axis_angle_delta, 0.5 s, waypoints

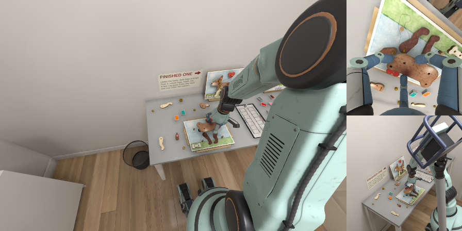R 343 -115 65, 0 0 -100, 3 100 0, 52, tips 0 -34 137, 30 16 133, -31 16 135. Base. Camera 47 195 665, 57 -12 -81, -21 -98 0

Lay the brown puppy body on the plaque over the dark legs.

position: -1.3 -0.3 0.0; rotation: 0.44 -0.80 -0.40 0.2; gripper: 3.7; thumb: 0.0 0.1 0.0; index: -0.6 0.0 -0.2; middle: 0.6 -0.1 -0.2
base: 0.0 0.0 0.0
